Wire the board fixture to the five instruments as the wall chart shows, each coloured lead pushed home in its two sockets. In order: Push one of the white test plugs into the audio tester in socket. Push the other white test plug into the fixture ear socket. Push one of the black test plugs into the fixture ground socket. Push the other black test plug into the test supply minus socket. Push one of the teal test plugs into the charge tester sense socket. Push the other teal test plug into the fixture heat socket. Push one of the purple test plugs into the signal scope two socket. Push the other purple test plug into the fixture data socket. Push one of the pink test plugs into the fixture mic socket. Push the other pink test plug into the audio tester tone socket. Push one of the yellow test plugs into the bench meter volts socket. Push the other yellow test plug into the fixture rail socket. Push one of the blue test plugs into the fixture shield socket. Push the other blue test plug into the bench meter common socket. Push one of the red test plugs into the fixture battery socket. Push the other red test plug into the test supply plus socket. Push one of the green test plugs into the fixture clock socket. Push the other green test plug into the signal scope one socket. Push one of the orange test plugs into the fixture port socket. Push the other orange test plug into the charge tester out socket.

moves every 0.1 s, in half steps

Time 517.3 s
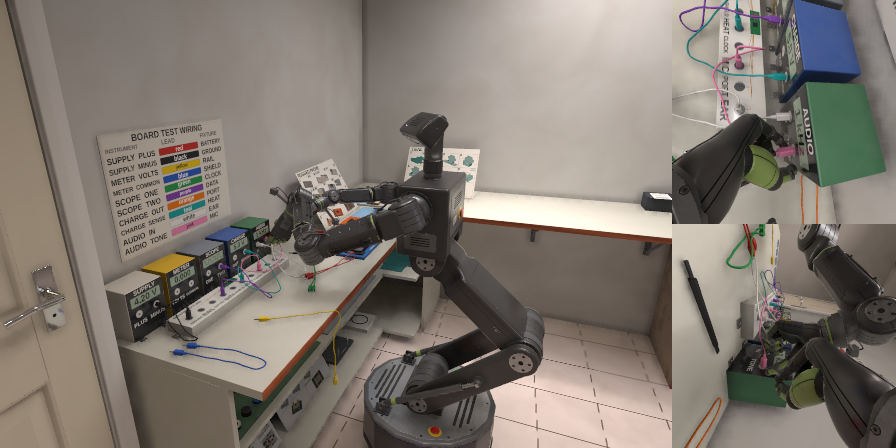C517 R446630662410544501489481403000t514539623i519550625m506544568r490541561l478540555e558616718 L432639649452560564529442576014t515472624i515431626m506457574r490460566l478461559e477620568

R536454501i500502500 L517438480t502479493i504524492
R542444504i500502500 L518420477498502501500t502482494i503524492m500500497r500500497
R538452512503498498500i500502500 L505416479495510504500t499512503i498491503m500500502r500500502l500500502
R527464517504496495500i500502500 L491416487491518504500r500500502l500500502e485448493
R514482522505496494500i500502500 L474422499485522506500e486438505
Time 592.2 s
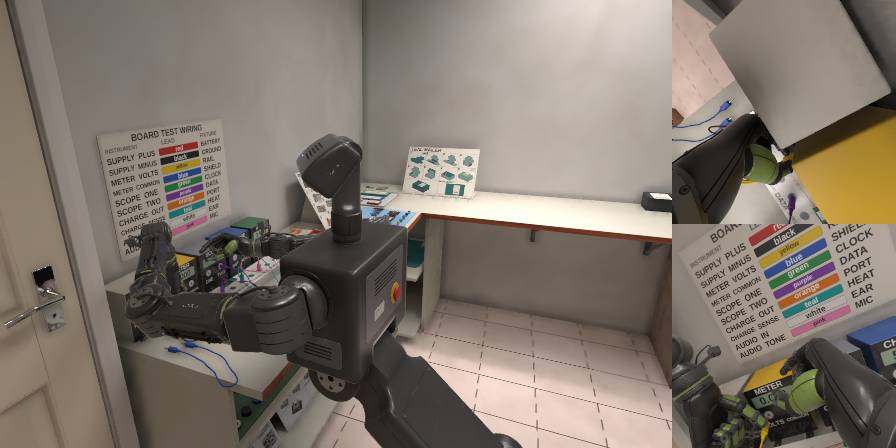C517 R397617554419529450442463572012t515527624i515566626m507543574r490540566l479539559e520617585 L382640534525569567523428565001t515465625i516443625m507455563r490457556l478458551e401605447

L496496498
L494498499
L496498501
L496498501t502489497i502510497
L496498501t502487496i502513496
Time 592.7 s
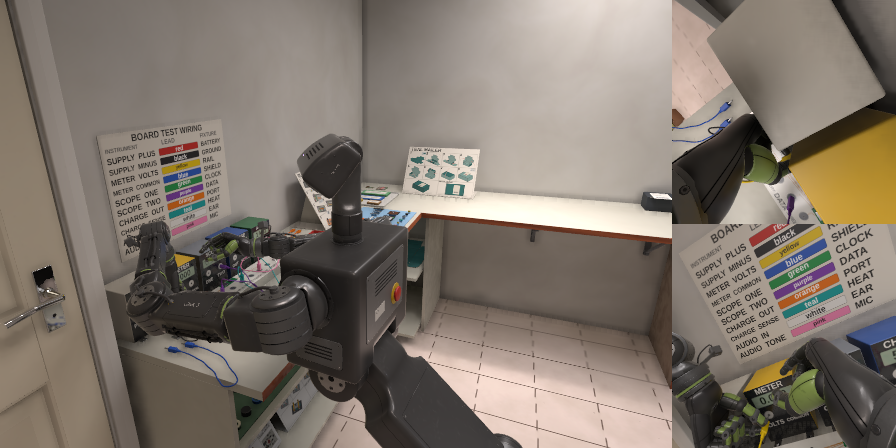C517 R397616554419529450442463572012t515527624i515566626m507543574r490540566l479539559e520617585 L381640534526569567523428565000t514464624i516442626m507455563r490457556l478458551e402604448

Lt503485495i503515495
Lt504484494i503517493
Lt502486494i502513494
Lt502485493i502515493
Lt500500502i500499502m499501511r500502510l501503508
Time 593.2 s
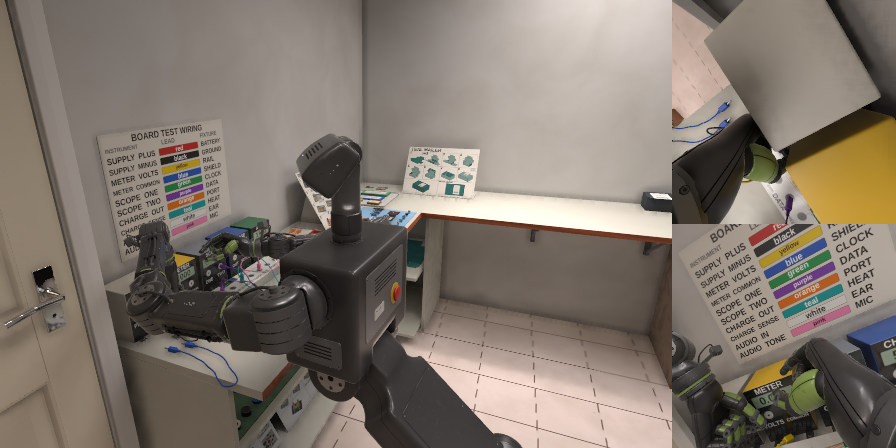C517 R396617554419529450442463572012t515527624i515566626m507543574r490540566l479539559e520617585 L381640534525569567523428565000t515457622i519448624m507455563r490458557l478458551e402604449

hold
Lt500500502i497501501
Lt501495498i500506498r500500502
Lt502486495i502515495m500500498r500500498l500499499
Lt503479491i504521491m500500497r500500497l501500497
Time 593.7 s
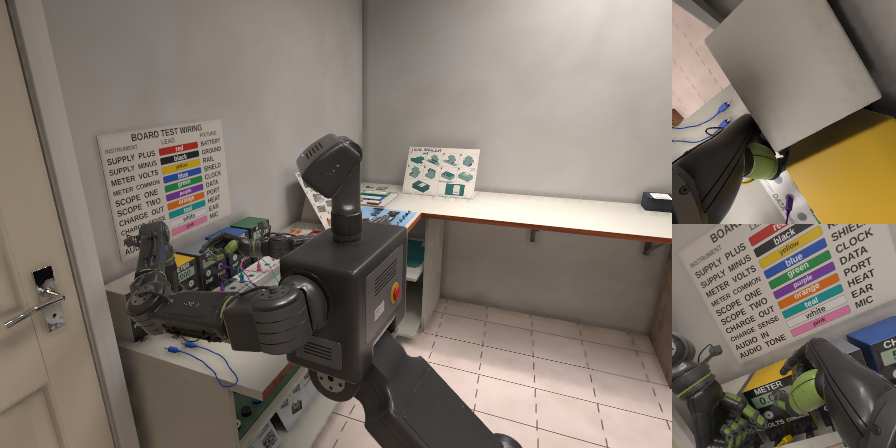C517 R397617554419529450442463572012t515527624i515566626m507543574r490540566l479539559e520617585 L381640534525569567523428565000t514458624i517448626m506456573r490459565l479461558e402604448

R503496498 L500494497l501500498
R514490505 L498480491t502487495i502512495r500500499
R528482514 L498464484t502502499i500497499m500500502r500500502l500500502
R543472525 L501442477500500503500t502512500i499487500m500500503
R552466531 L506426481498502507500t501513500i498486500m500500503e490454493
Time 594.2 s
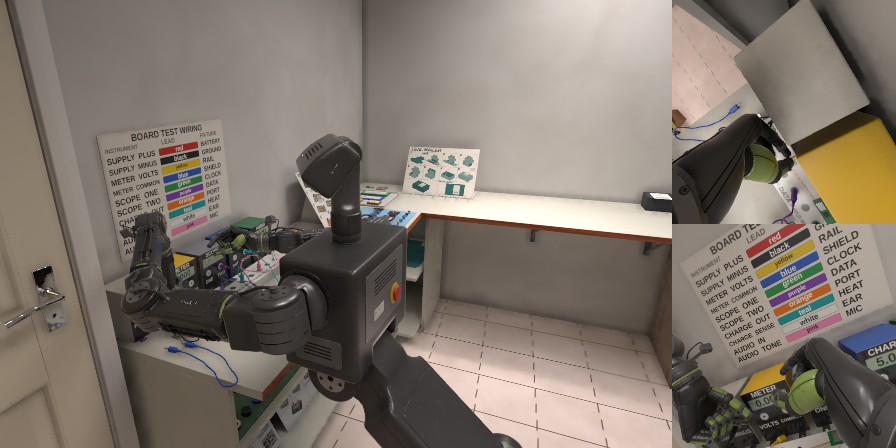C517 R404612558419529450442463573012t515527624i515566626m507543574r490540566l479539559e527614587 L380631531524570567524429565000t515464624i516443625m506456573r490460565l479461559e401601447

R543472528500502500500 L520436500492504516500r500500501l500500501
R525486517 L534458522485506523500l500500501e515442531
R502496506502502499500 L544482542483508527500e527450547
R488506497 L545502549483506527500
R484506492500502500500 L536508538488504521500
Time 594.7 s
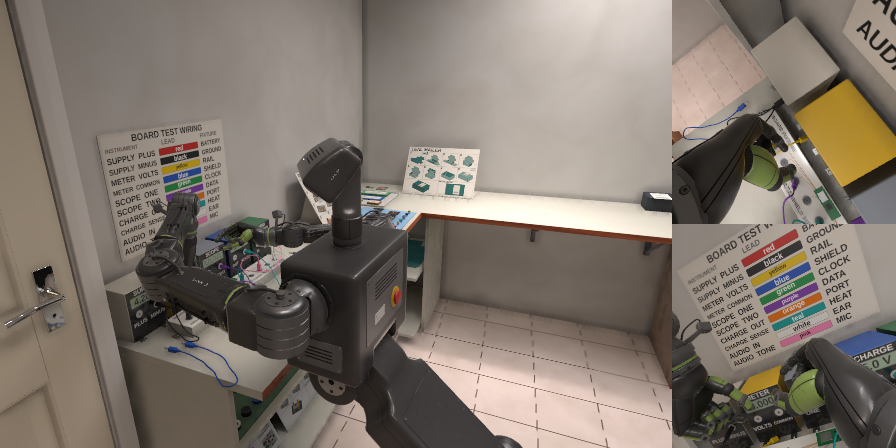C517 R406611561418530451443463573012t515527624i515566626m507543574r490540566l479539559e532611587 L390625540510582556543446572011t515471624i515435625m506456574r490460566l479461560e405589456

R490502493500502500500 L521504522493504515500e520488527
R495500494 L510500507e509488513
L504498499
hold
R500498497
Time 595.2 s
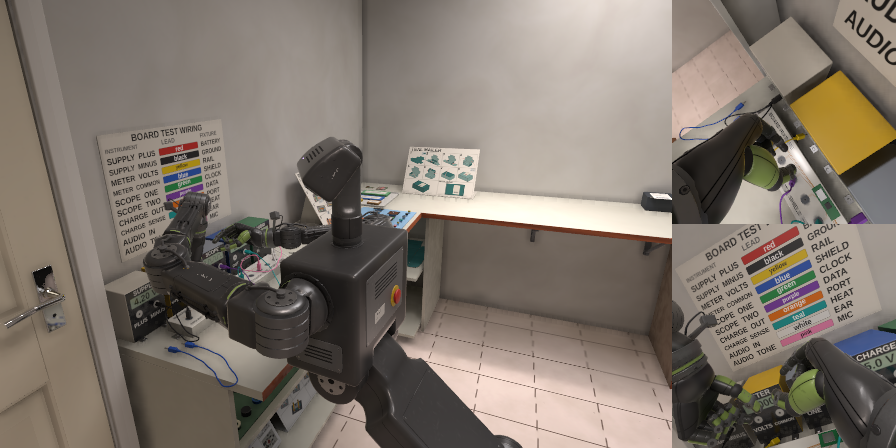C517 R405611561418530452443463574012t515527624i515566626m507543574r490540566l479539559e531611587 L392626542507584554546449573011t515471624i515435625m506456574r490460566l479461560e408587459

hold
hold
B498498501
B494491506
B487482512
B481473518
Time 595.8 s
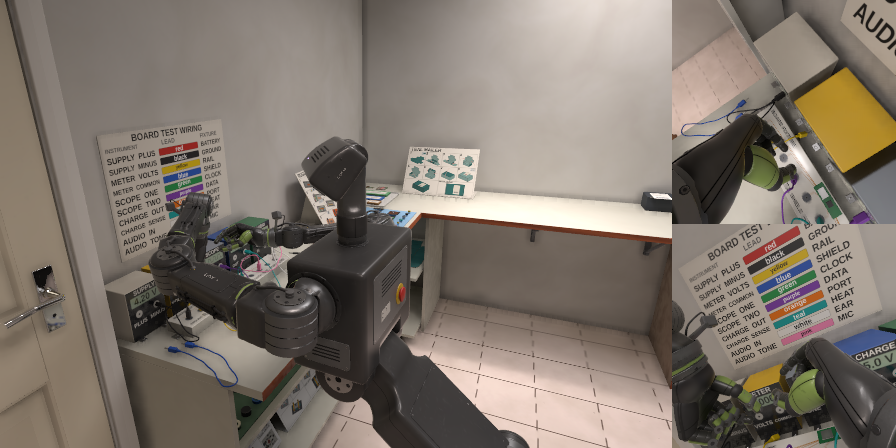C517 R408612561419530450441463572012t515527624i515566626m507543574r490540566l479539559e533611590 L395626541506584555544449574011t515471624i515435625m506456574r490460566l479461560e412587460

B475464523
R506498501 B470457527
B467452531
B465448533
B464447534
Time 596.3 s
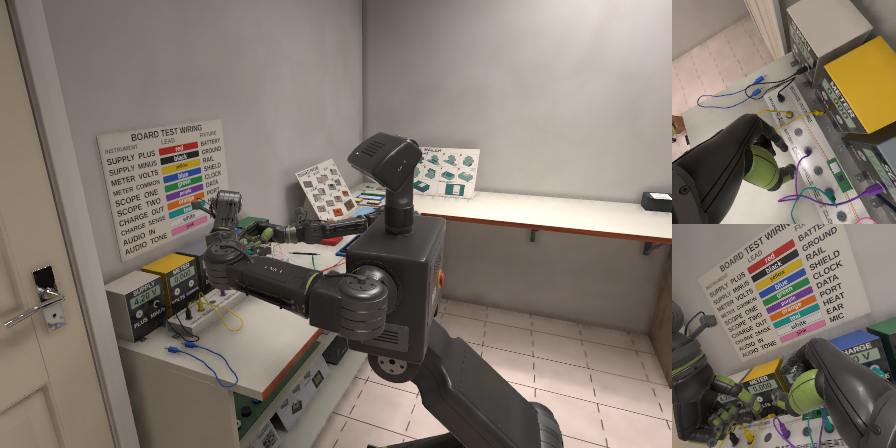C517 R425611564425530441434463565012t515527624i515566626m507543574r490540566l479539559e544612606 L414626543500584555536449578011t515471624i515435625m506456574r490460566l479461560e438587463

B464447534
B465449533
B468453530
B471459527
B476465523
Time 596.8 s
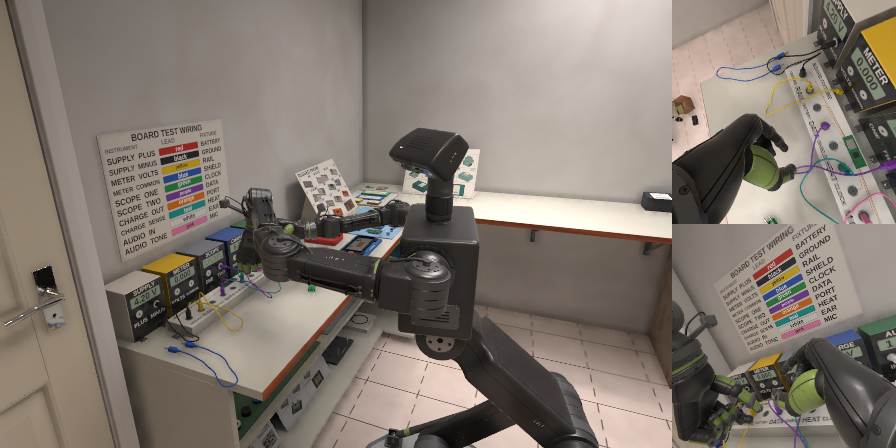C517 R441612569433530433427463557012t515527624i515566626m507543574r490540566l479539559e554612625 L432626547493584554526449582011t515471624i515435625m506456574r490460566l479461560e466587471

B482474517
B488483511
B494492505
hold
hold
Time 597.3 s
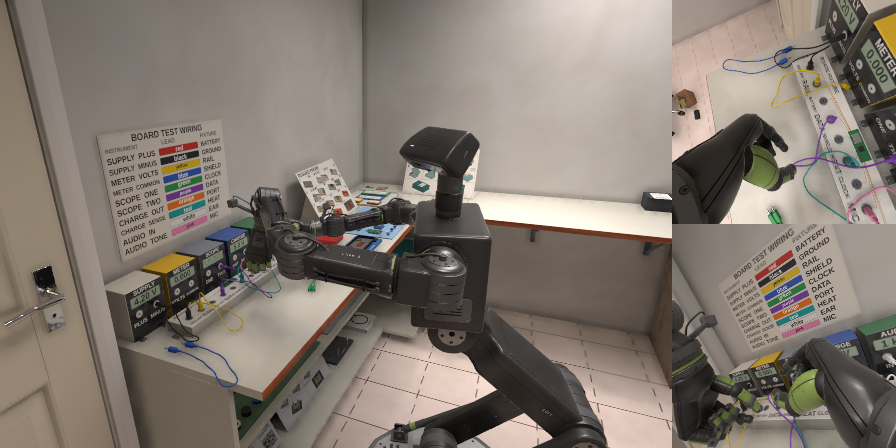C517 R444612570434530431425463555012t515527624i515566626m507543574r490540566l479539559e556612631 L436626548492584554524449582011t515471624i515435625m506456574r490460566l479461560e474587473

hold
hold
hold
hold
hold
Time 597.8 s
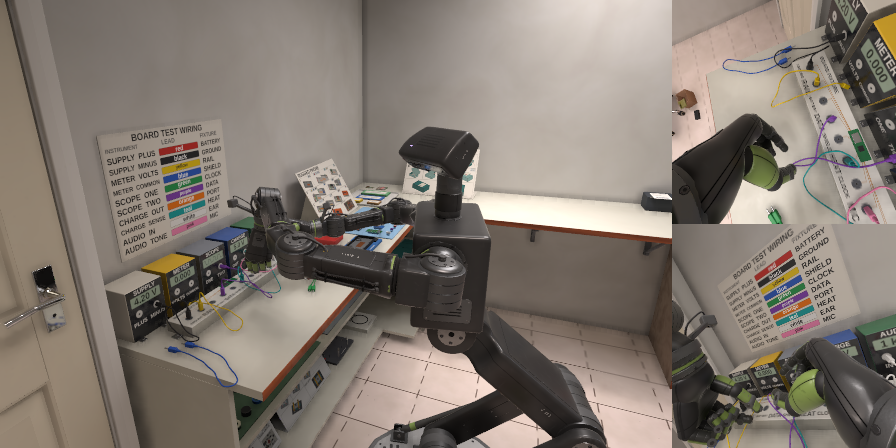C517 R444612570434530431425463555012t515527624i515566626m507543574r490540566l479539559e557612631 L436626548492584554524449583011t515471624i515435625m506456574r490460566l479461560e475587474

hold
hold
L494496485493502508500e501488494
L485496469485504513500e500474490
L473498450475506521500e498476484
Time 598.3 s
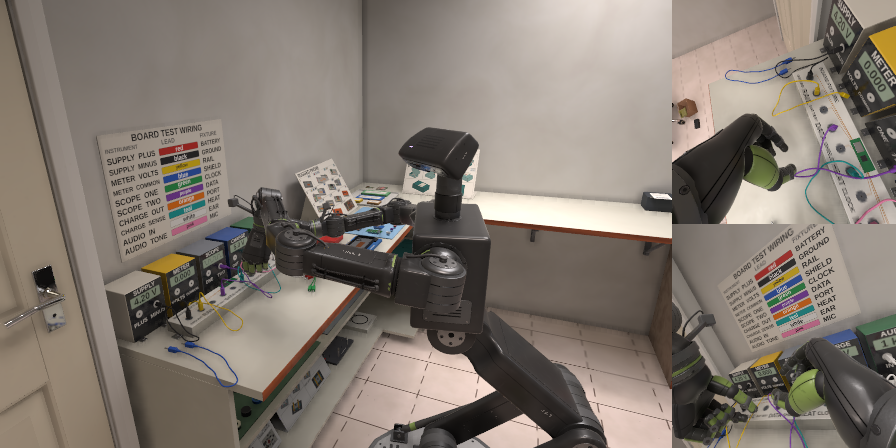C517 R444612570434530431425463555012t515527624i515566626m507543574r490540566l479539559e557612631 L433626544487587548529458586011t515471624i515435625m506456574r490460566l479461560e474584472

L462502434469506525500e496486478
L458512429466508528500e495492479
L459524431464508529500
L466538440465506526500
L475552452469504522500
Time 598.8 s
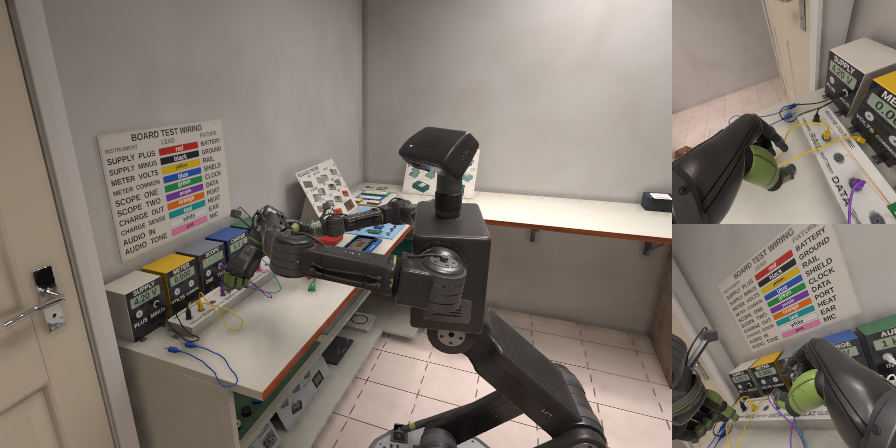C517 R444612570434530431425463555012t515527624i515566626m507543574r490540566l479539559e557612631 L421633525466592520541496591011t515471624i515435625m506456574r490460566l479461560e473583466

L484550472482504513500
L494540485494502505500
L500520493
hold
hold
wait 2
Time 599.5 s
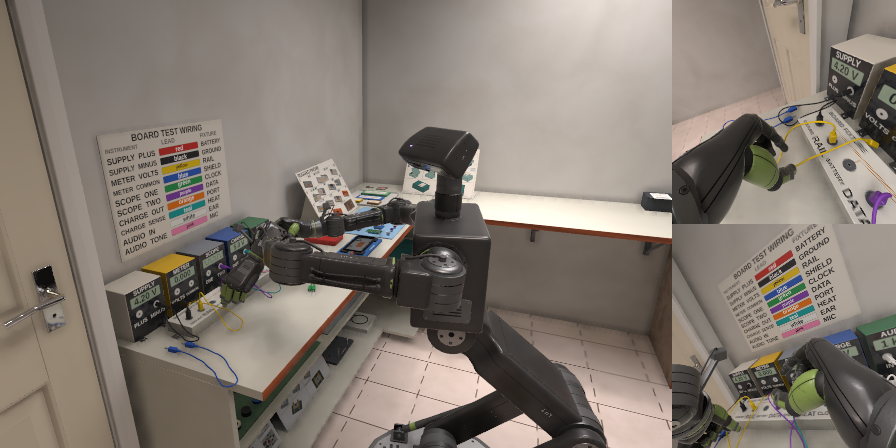C517 R444612570434530431425463555012t515527624i515566626m507543574r490540566l479539559e557612631 L420640523463591516543502590011t515471624i515435625m506456574r490460566l479461560e472588466

L494500502
L485502506
L478510511
L475516516
L473522515
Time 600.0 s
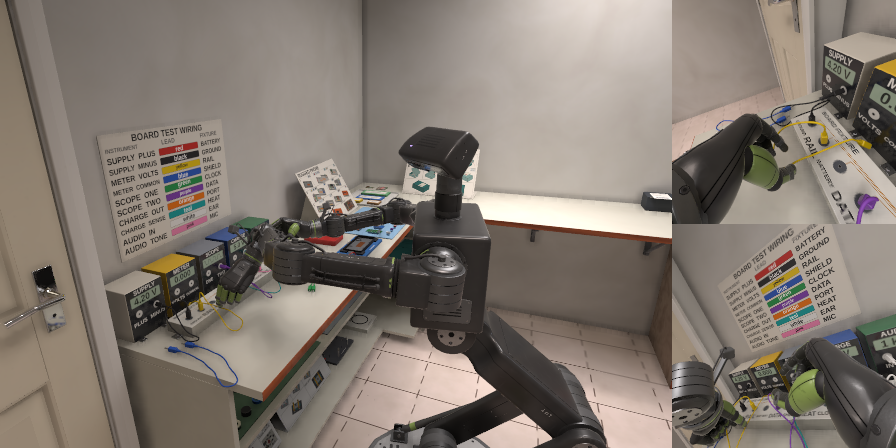C517 R444612570434530431425463555012t515527624i515566626m507543574r490540566l479539559e557612631 L415643526463592515543502590011t515471624i515435625m506456574r490460566l479461560e473590471

L478524511
Re500500500 L489520505e506530518
L496514501e504528505
L499508498
L502500499
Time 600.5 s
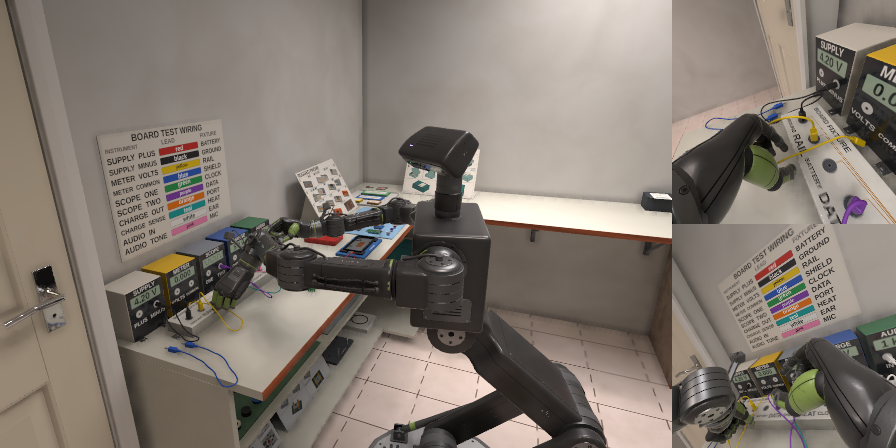C517 R444612570434530431425463555012t515527624i515566626m507543574r490540566l479539559e557611631 L411648528463591516543502590011t515471624i515435625m506456574r490460566l479461560e475596475

hold
hold
hold
Lt500496500i500504500
hold
L502500499t500496500i500504500
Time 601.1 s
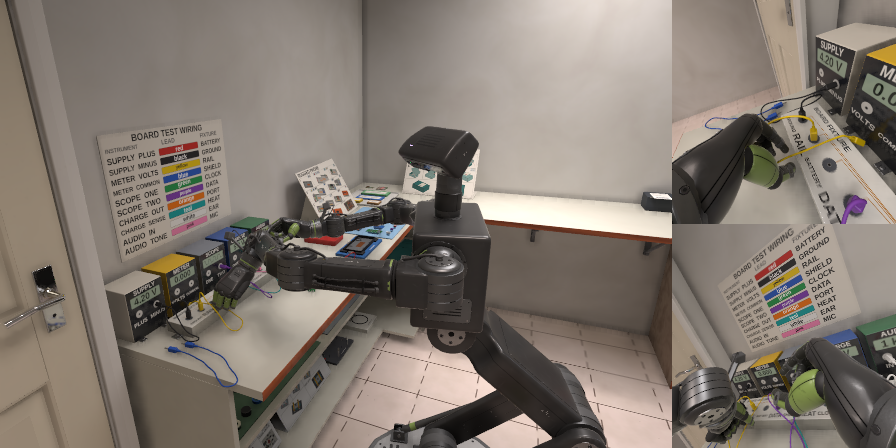C517 R444612570434530431425463555012t515527624i515566626m507543574r490540566l479539559e557611631 L411648528463591516543502590006t515468624i515438626m506456574r490460566l479461560e475596475

Lt500497500i500505500
Lt500497500
Lt500497500i501505500
Lt500497500i501505500
Lt500497500i501505500
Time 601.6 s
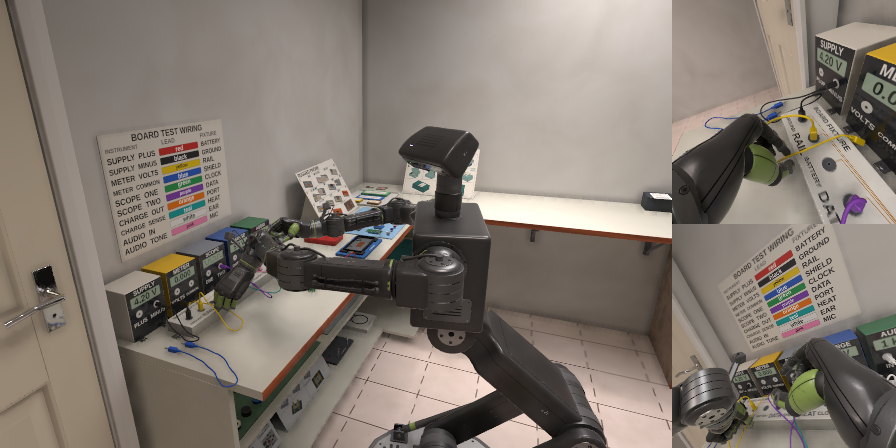C517 R444612570434530431425463555012t515527624i515566626m507543574r490540566l479539559e557611631 L411648528463591516543502590000t515464624i516445626m506456574r490460566l479461560e475596475

Lt500496501i500505500
Lt500502500i500506499
Lt500502500i501506499
Lt500497499i500503499
Lt500490498i501507498m500500499r500500499l500500499
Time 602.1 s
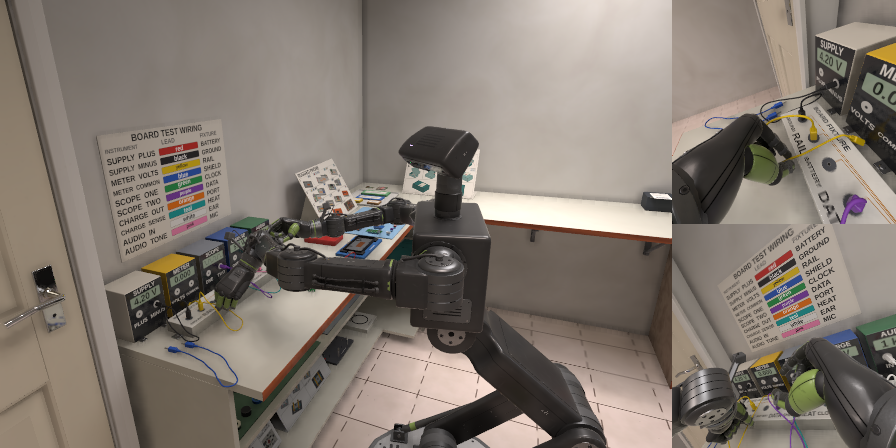C517 R444612570434530431425463555012t515527624i515566626m507543574r490540566l479539559e557611631 L411648528463591516543502590000t515464625i517449626m506456574r490460566l479461560e475596475

Lt501484496i502511496m500500497r500500497l500500497
Lt502483494i503515494
Lm500500497r500500497
Lm500500497r500500497l501499498
Lm500500497l501499498
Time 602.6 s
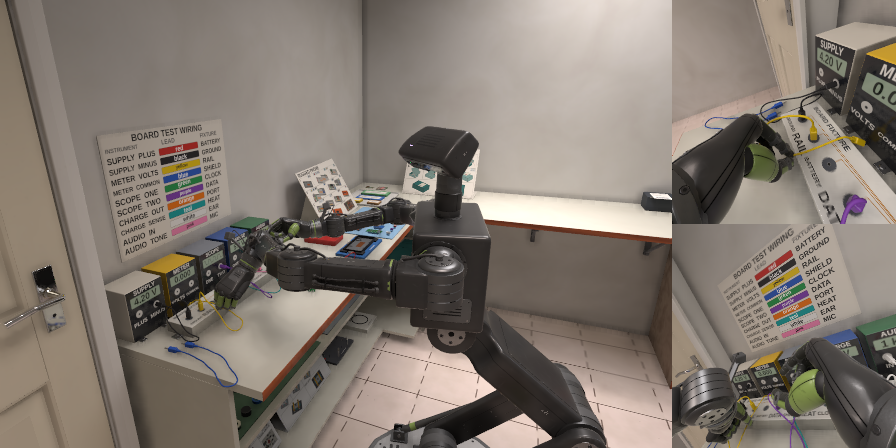C517 R444612570434530431425463555012t515527624i515566626m507543574r490540566l479539559e557611631 L411648528463591516543502590000t516460624i521450625m506456570r491460561l479460556e475596475

Lt501486495m500500497r500500497l501499498
Lt501488496i498512495m500500499r500500499
Lt500496498i497504498m500500502r500500502l501500501
Lt500505500i495492500m500500505l500501502
Lt501508500i496488500m500500506r499499504
Lt502509501i497487500r499499503l500500502
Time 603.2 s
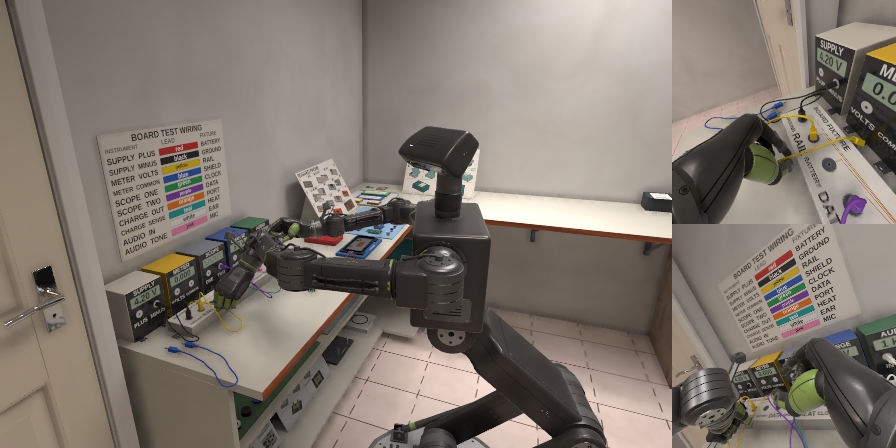C517 R444612570434530431425463555012t515527624i515566626m507543574r490540566l479539559e557611631 L411648528463591516543502590000t514462624i517446625m506456571r491460562l479460556e475596475

Li498492500r500500502l500500502
Lt500502500i499497500r500500502
Li500501500l500500502
Li500501500r500500501
Ll500500501
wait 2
L502498496
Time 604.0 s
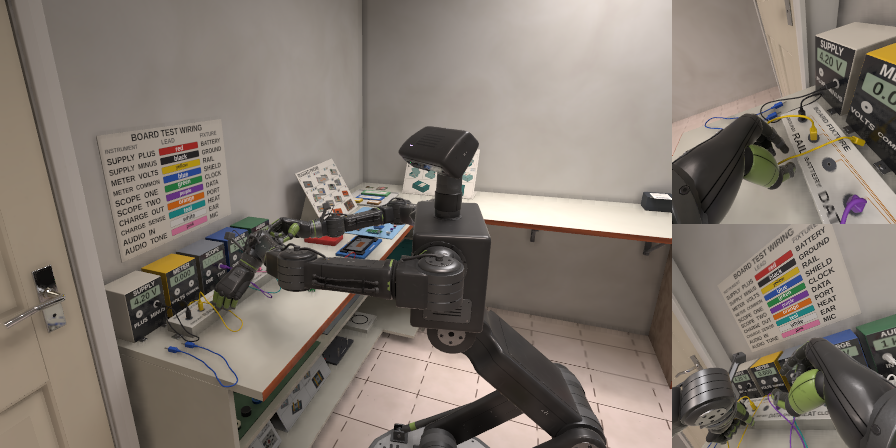C517 R444612570434530431425463555012t515527624i515566626m507543574r490540566l479539559e557611631 L411648528463591516543502590007t515469624i515438625m506456574r490459566l479461559e475596475

L502500496
L500502497
L500504497
hold
L502500496
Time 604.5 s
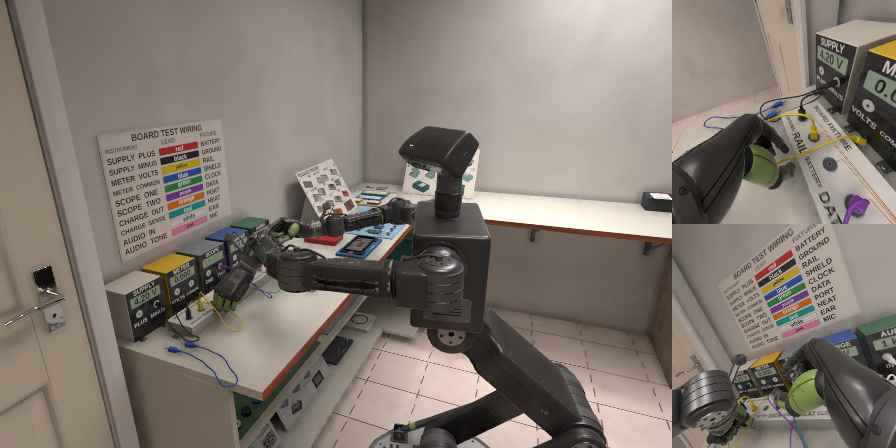C517 R444612570434530431425463555012t515527624i515566626m507543574r490540566l479539559e557611631 L411649528463591516543502590007t515469624i515438625m506456574r490459566l479461559e475597475

hold
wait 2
Lt500496500i501504500
hold
Li500505500
Lt500497500i500505500
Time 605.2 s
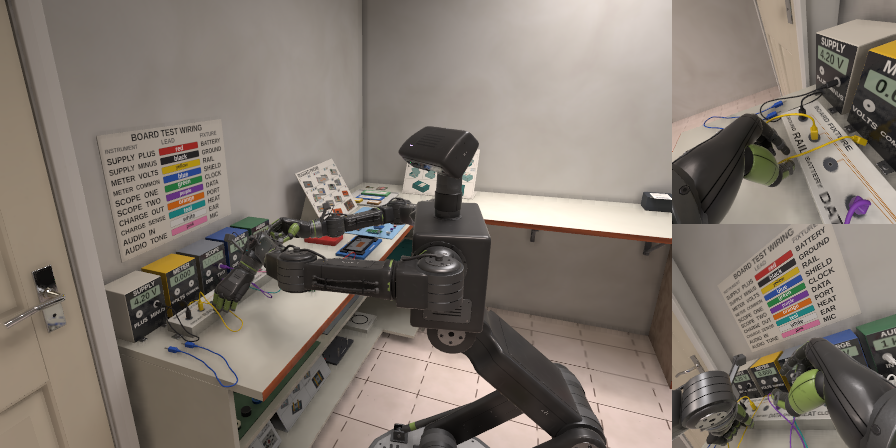C517 R444612570434530431425463555012t515527624i515566626m507543574r490540566l479539559e557611631 L411649527463591516543502590001t515465624i516442625m506456574r490459566l479461559e475597474

Lt500497500i500505500
Lt500497500i501505500
Lt500496500i501505499
Li501505499
Lt500496500i501505499
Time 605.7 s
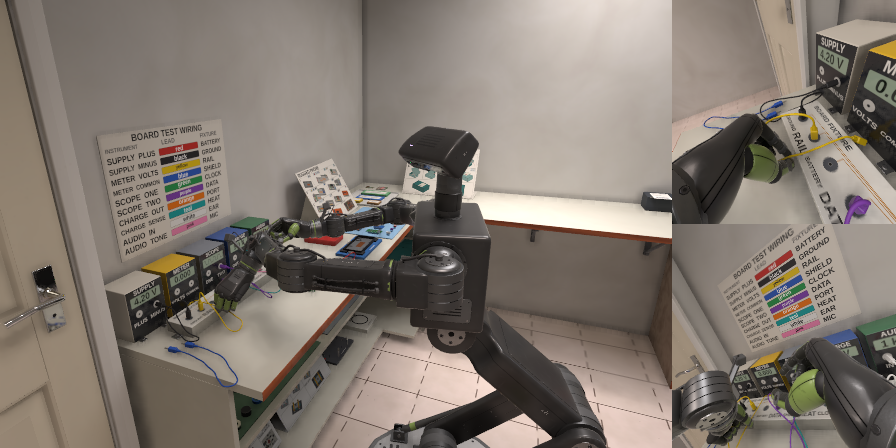C517 R444612570434530431425463555012t515527624i515566626m507543574r490540566l479539559e557611631 L411649527463591516543502590000t515462624i517447626m506456574r490459566l479461559e475597474

Lt500495500
Lt500494500i501505499
Lt499493499
Lt500496499i500504499
Lt500492497i501509497m500500499r500500499l500500499
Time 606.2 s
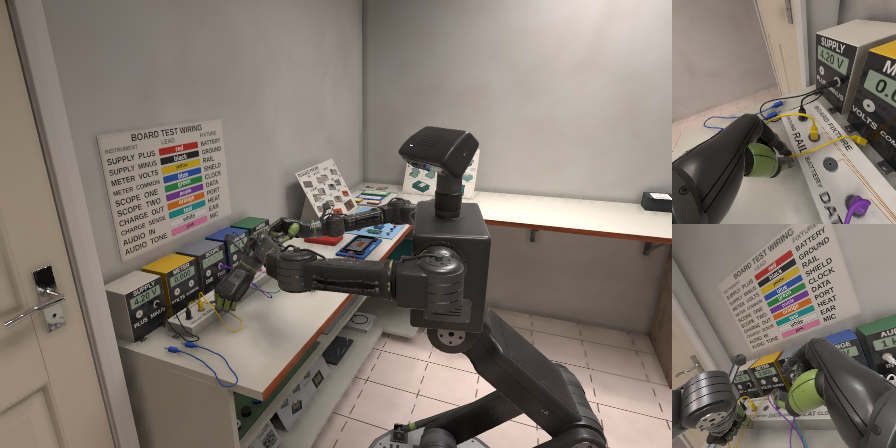C517 R444612570434530431425463555012t515527624i515566626m507543574r490540566l479539559e557611631 L411649527463591516543502590000t515460625i517447626m506456574r490459566l479461559e475597474

Lt501488495i502513495m500500497r500500497l500500497
L502492499t501484494i502516494l501500497
L502482499t501482494i502516494m500500497r500500497
L506470498m500500497r500500497l501499498
L509462496t502479493m500500497l500500498
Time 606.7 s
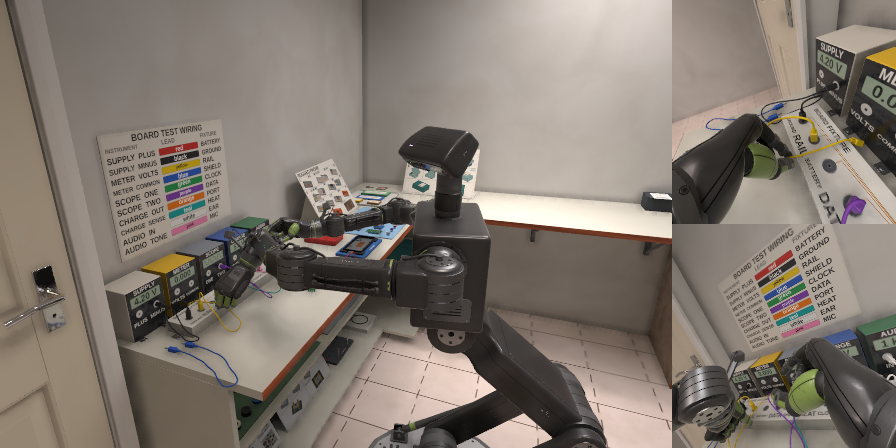C517 R444612570434530431425463555012t515527624i515566626m507543574r490540566l479539559e557611631 L412646528463591516543502590000t516461626i519450626m506456570r490459562l479460556e474595474

L514456495m500500497r500500497l500500498
L519454496m500500497r500500497l500500498
L521460495m500500497l500499498
L518466494m500500497r500499497l500499498
L506482495m500500497l500499498
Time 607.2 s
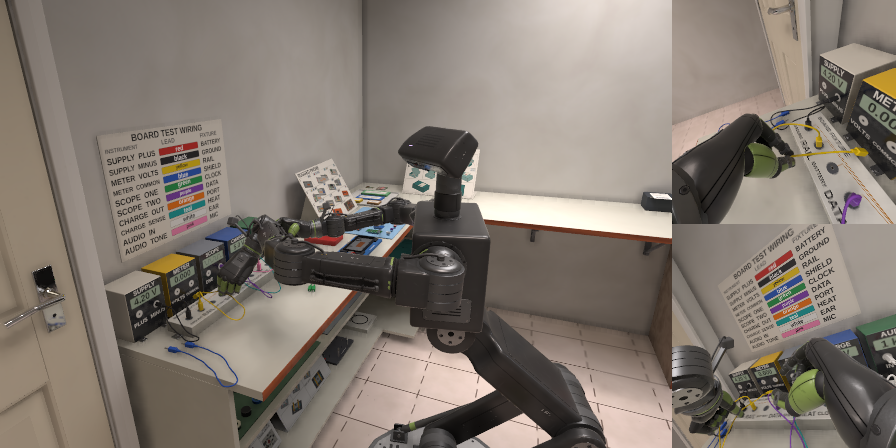C517 R444611570434530431425463555012t515527624i515566626m507543574r490540566l479539559e557611631 L415636527462591516543502590000t517460626i520449626m506456565r490459558l479459553e474590471

L500494497
Lm500499498r499499499l500499499
hold
Lr499499499
Lr500499499
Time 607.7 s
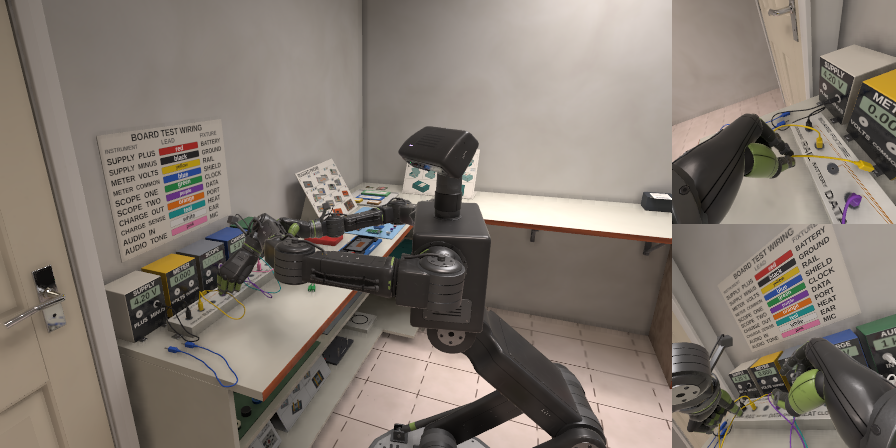C517 R444612570434530431425463555012t515527624i515566626m507543574r490540566l479539559e557611631 L415635527463591516543502590000t517460626i520449626m506455563r490458556l478458551e474590471

hold
hold
L503498498
L511494495
L521488492
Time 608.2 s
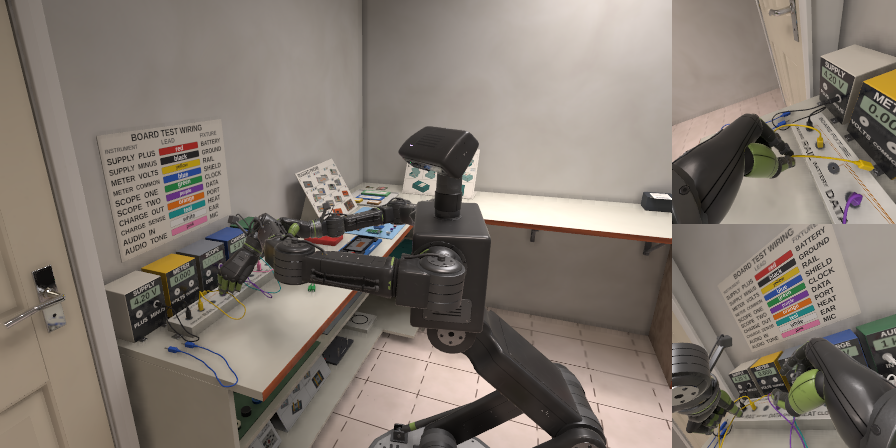C517 R444612570434530431425463555012t515527624i515566626m507543574r490540566l479539559e557611631 L416635527463591515543502590000t517460626i520449626m506455563r490457556l478458551e473590471

L533484488504504499500
L541482485507508500500
L544482482510510500500
L546484481512512499500
L547488480512512499500
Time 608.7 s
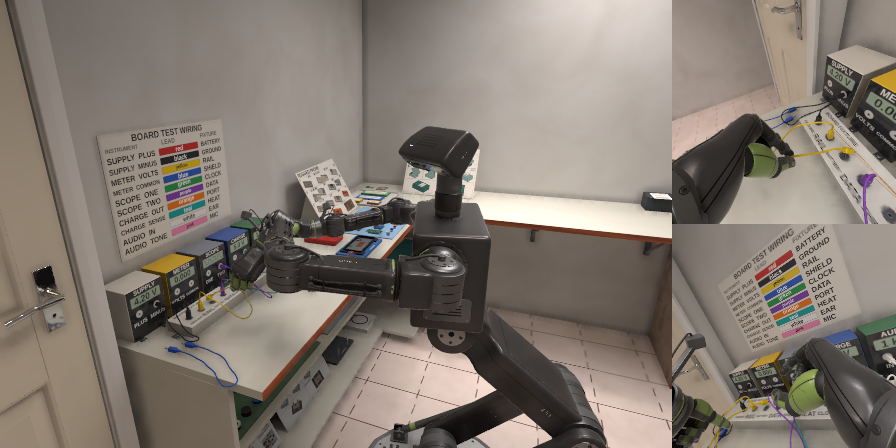C517 R444612570434530431425463555012t515527624i515566626m507543574r490540566l479539559e557611631 L427631523464590525550496587000t517460626i520449626m506455563r490457556l478458551e471589458

L547494480512512499500
L547498480510512497500
L546502479510512497500e499506451
L545508480512512499500e501508450
L545514480512512499500e502512456
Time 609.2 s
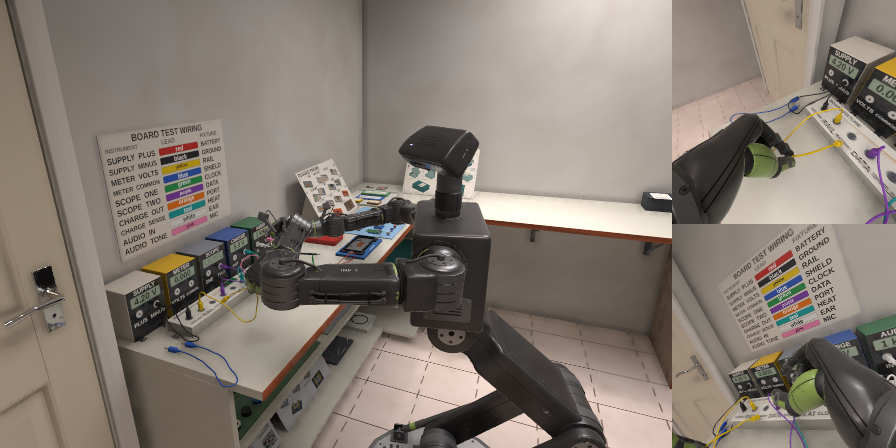C517 R444611570434530431425463555012t515527624i515566626m507543574r490540566l479539559e557611631 L439631519469587539559486579000t517460626i520449626m506455563r490457556l478458551e470591444

L542520479510512497500
L540522480512512499500
L536526481512514499500
L533534481512514499500
L530536483512514499500
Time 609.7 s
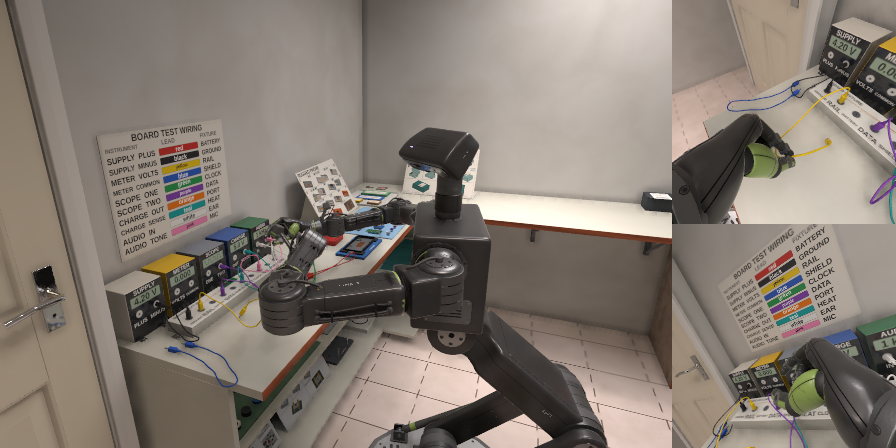C517 R444611570434530431425463555012t515527624i515566626m507543574r490540566l479539559e557612631 L450639514476582551568477569000t517460626i520449626m506455563r490457556l478458551e472597432

L527538485512512499500
L523540488509510498500
L522540489504506499500e509522479
L516530491503502500500e506514488
L510518493e504508495
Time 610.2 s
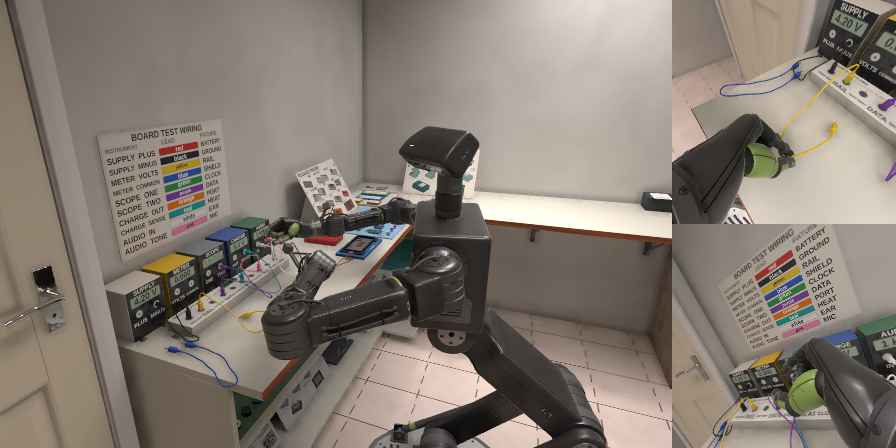C517 R444611570434530431425463555012t515527624i515566626m507543574r490540566l479539559e557611631 L456649512480579559573472562000t517460626i520449626m506455563r490457556l478458551e474604424

L506510495
hold
hold
hold
hold
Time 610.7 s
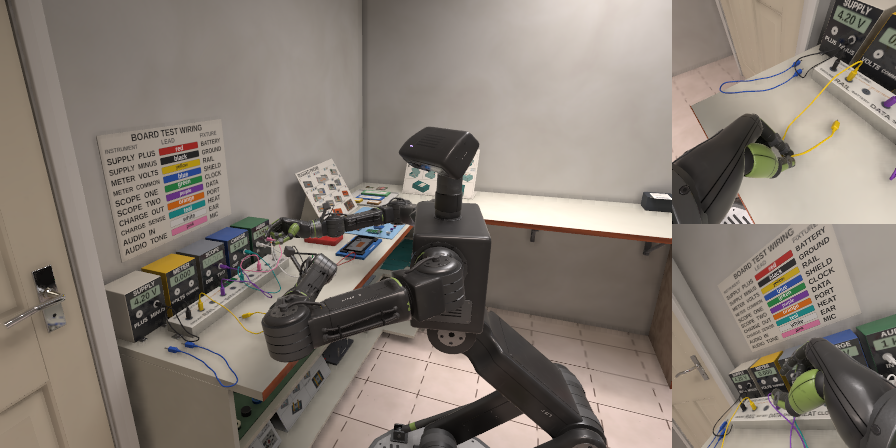C517 R444612570434530431425463555012t515527624i515566626m507543574r490540566l479539559e557612631 L457651511481579559573472562000t517460626i520449626m506455563r490457556l478458551e474605424

L500506497t500484494i499515493m500500501r500500501l500500501
L500512497t499494497i498505497m500501505r500501504
L502514499t498507499i496493500m500499507r500502509l500501504
L502512499t498511499i496487500m500501509r500501506l501502505
Lt500513500i496485500m500501507
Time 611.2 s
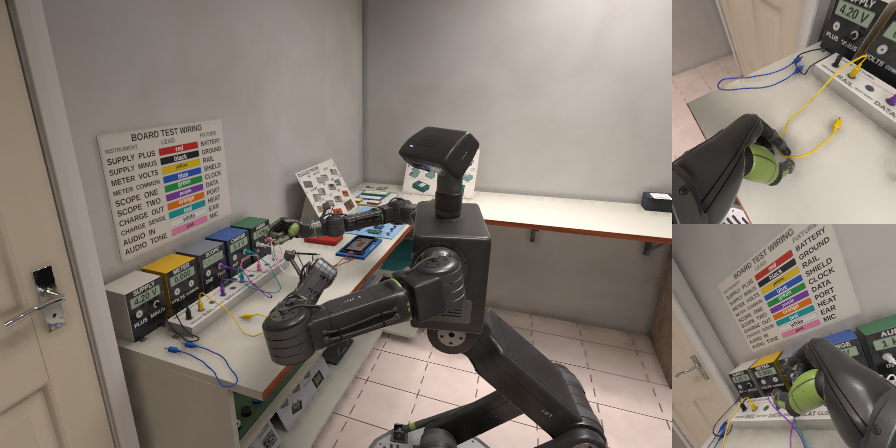C517 R444612570434530431425463555012t515527624i515566626m507543574r490540566l479539559e557612631 L457654512481579559573472562004t515467624i517440626m506456571r490459563l478460555e475607424

Lt500508500i498491500r500500502
Lt500502500i499497500r500501503l500500502
hold
Ll500500502
hold
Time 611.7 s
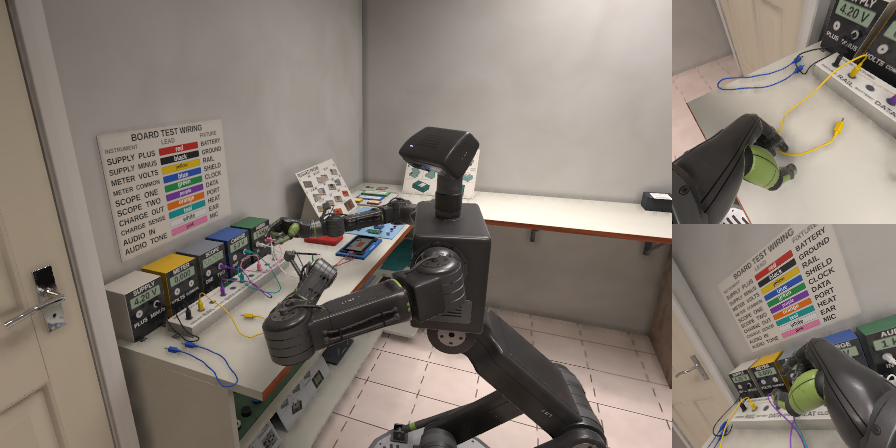C517 R444612570434530431425463555012t515527624i515566626m507543574r490540566l479539559e557612631 L457654511481579559573472562011t515471624i515435626m506456574r490460566l478460558e475607424

L502488499
L500474500
L492458503l501501501
L485446506
L478448514e492466513
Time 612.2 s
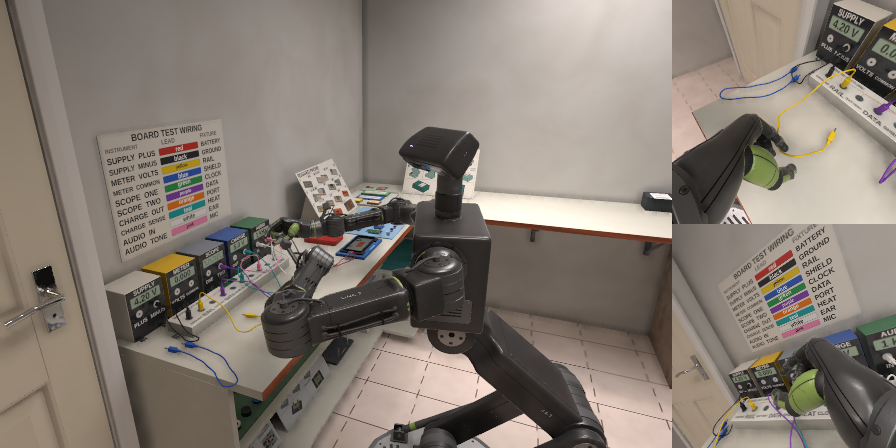C517 R444612570434530431425463555012t515527624i515566626m507543574r490540566l479539559e557612631 L454644513480579559573472562011t515471624i515435626m506456574r490460566l479461559e474603425

L477456517
L487474512
hold
hold
hold
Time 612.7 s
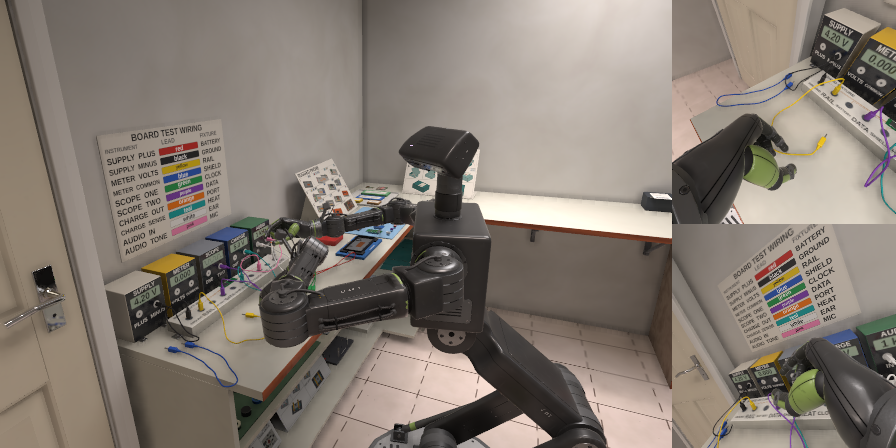C517 R444612570434530431425463555012t515527624i515566626m507543574r490540566l479539559e557611631 L451640515480579558573472562011t515471624i515435626m506456574r490460566l479461560e473599427

hold
L500498497
hold
hold
L503476490
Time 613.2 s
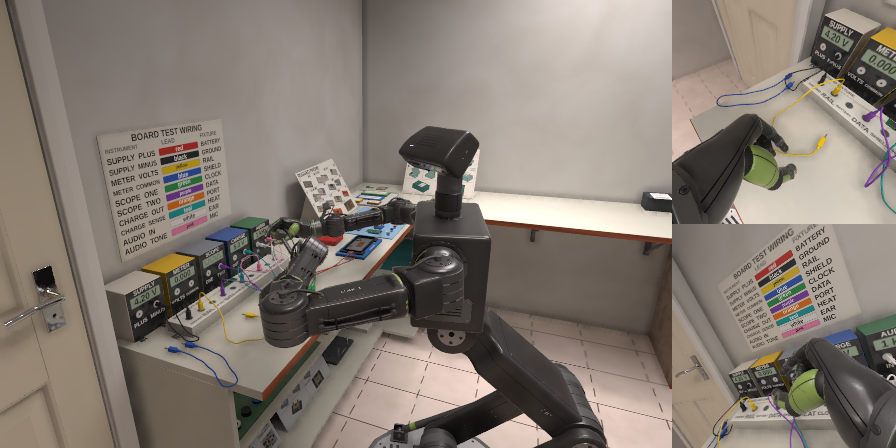C517 R444612570434530431425463555012t515527624i515566626m507543574r490540566l479539559e557611631 L451640515481579558573472562011t515471624i515435626m506456574r490460566l479461560e473599427

L503452483
L489440488493494498500
L471446501485486496500
L451490528478478497500e483470582
L443536547473472497500
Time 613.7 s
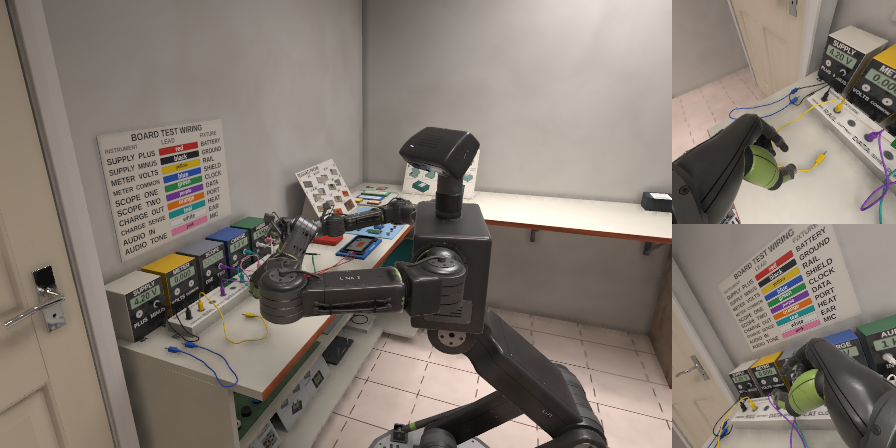C517 R444611570434530431425463555012t515527624i515566626m507543574r490540566l479539559e557612631 L445630515477585548566477572011t515471624i515435626m506456574r490460566l479461560e471591435

L454542541478476501500
L476528525487484502500
L492512509494492502500
L499502498
hold
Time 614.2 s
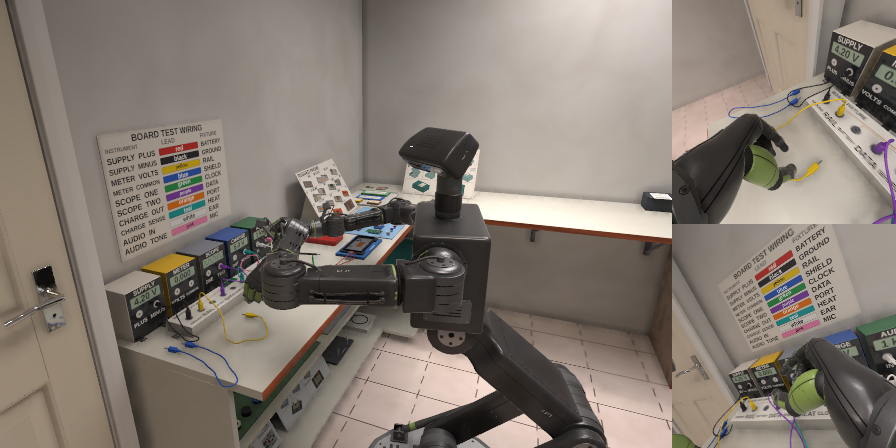C517 R444611570434530431425463555012t515527624i515566626m507543574r490540566l479539559e557612631 L438637521471589534556487582011t515471624i515435626m506456574r490460566l479461560e470592449

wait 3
L502498499
hold
L500498500
hold
L502498499
hold
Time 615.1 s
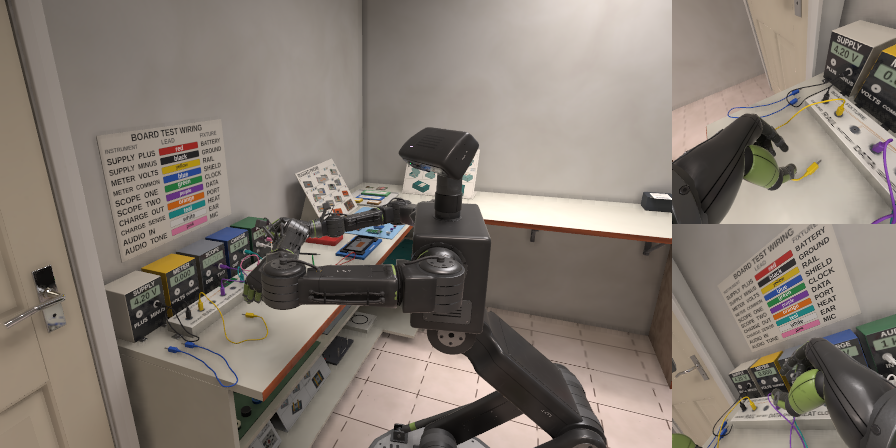C517 R444612570434530431425463555012t515527624i515566626m507543574r490540566l479539559e557612631 L438637522471589534556487582011t515471624i515435626m506456574r490460566l479461560e470592450

B499496503
B496486511
L503498500 B493472523
B491460533
B489453538
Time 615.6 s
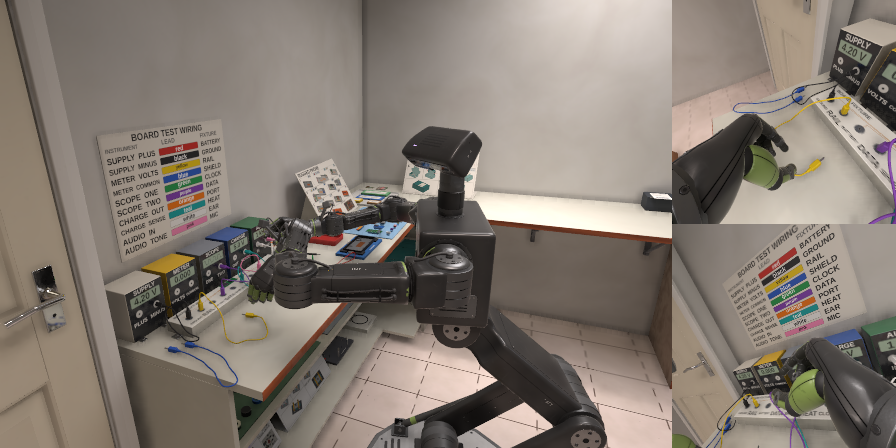C517 R445611571439530427422463550012t515527624i515566626m507543574r490540566l479539559e554612640 L441638522469589533550486585011t515471624i515435626m506456574r490460566l479461560e478592454

B488452538
B489457535
B492467528
B496480517
hold
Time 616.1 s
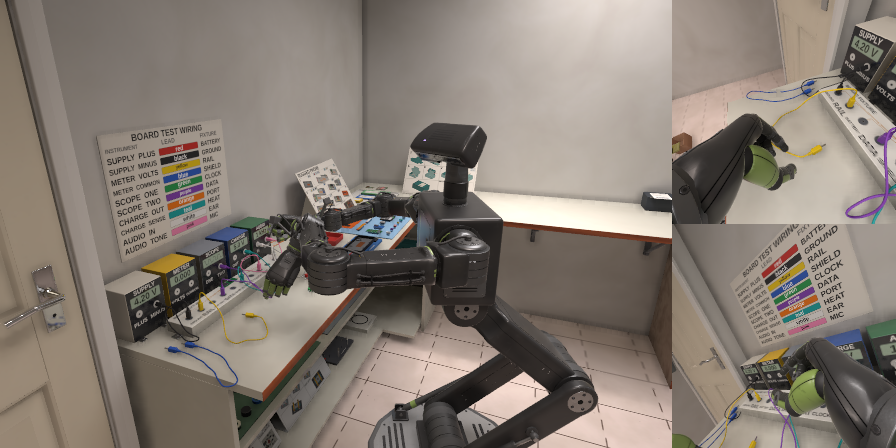C517 R446612577448530420416463541012t515527624i515566626m507543574r490540566l479539559e545612656 L448637528465589528540487591011t515471624i515435625m506456574r490460566l479461560e493593462

hold
hold
hold
hold
hold
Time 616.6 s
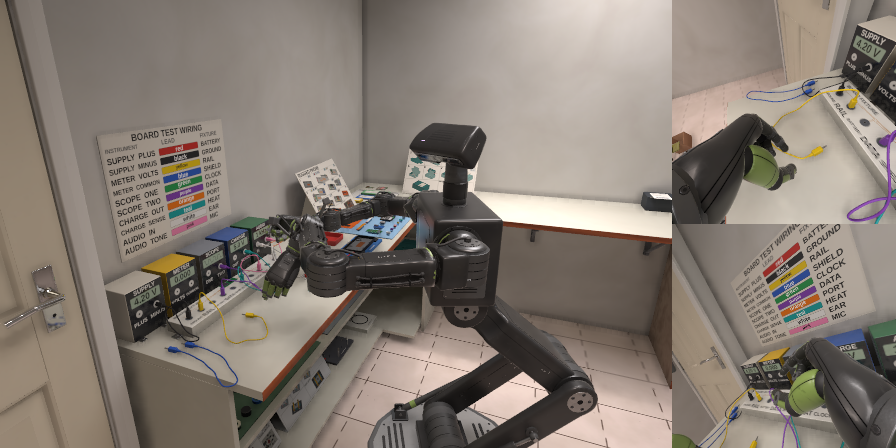C517 R446612576448530420416463541012t515527624i515566626m507543574r490540566l479539559e546612656 L448638527465589529540487591011t515471624i515435626m506456574r490460566l479461560e493593462

hold
hold
hold
hold
L490490503493492500500
